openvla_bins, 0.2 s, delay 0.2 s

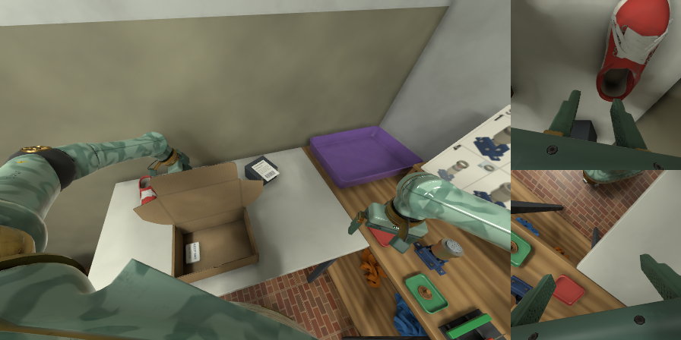R 335 188 511, 0 68 74, -94 -25 23, 110. L -267 26 777, 39 53 75, -31 -69 65, 40. Base. Camera 701, 0 -68 -74

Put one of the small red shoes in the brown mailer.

128 128 128 128 128 128 255 128 129 130 128 128 128 93 128 128 128
